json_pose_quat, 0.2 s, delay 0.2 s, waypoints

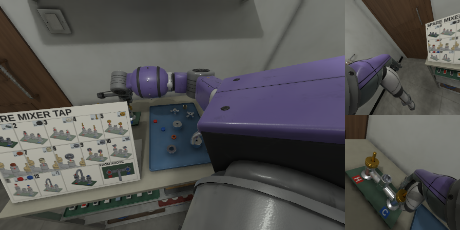R 581 -367 87, 0 0 -100, 79 -62 0, 31, tips 8 23 124, 25 67 125, 7 71 125, -10 40 60. L 402 291 319, 0 0 -100, -100 0 0, 96, tips 15 12 123, 21 -106 124, 4 -106 125, -13 -107 122. Base. Head -60 43. Camera 124 -72 484, 37 -64 -68, -86 -51 0
{"right": {"position": [0.581, -0.367, 0.087], "rotation": [0.001, 0.899, 0.439, 0.001], "gripper": 0.031, "thumb": [0.008, 0.023, 0.124], "index": [0.025, 0.067, 0.125], "middle": [0.007, 0.071, 0.125], "ring": [-0.010, 0.040, 0.060]}, "left": {"position": [0.402, 0.291, 0.319], "rotation": [0.000, 0.707, -0.707, 0.001], "gripper": 0.096, "thumb": [0.015, 0.012, 0.123], "index": [0.021, -0.106, 0.124], "middle": [0.004, -0.106, 0.125], "ring": [-0.013, -0.107, 0.122]}, "base": [0.000, 0.000, 0.000], "head": [-1.039, 0.742]}

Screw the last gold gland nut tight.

{"right": {"position": [0.580, -0.368, 0.087], "rotation": [0.001, 0.932, 0.363, 0.000], "gripper": 0.015, "thumb": [0.020, 0.059, 0.110], "index": [0.022, 0.051, 0.120], "middle": [0.006, 0.051, 0.117], "ring": [-0.010, 0.042, 0.056]}, "left": {"rotation": [0.000, 0.707, -0.707, 0.000]}, "head": [-1.037, 0.742]}
